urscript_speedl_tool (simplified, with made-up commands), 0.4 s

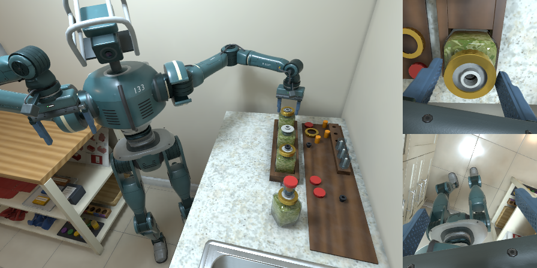R -408 365 520, 0 100 0, -96 0 -29, 110. L 337 631 933, 0 100 0, -89 0 46, 69. Base. Camera 761, -7 61 79, 99 11 0

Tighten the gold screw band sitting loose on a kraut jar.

right: speedl(in_tool([0.000, 0.000, 0.000, 0.00, 0.00, 0.00]), a=5)
right: rq_move(0)
left: speedl(in_tool([0.000, -0.001, -0.001, 0.00, 0.00, -1.90]), a=5)
left: rq_move(96)
set_base([0.000, 0.000, 0.000])
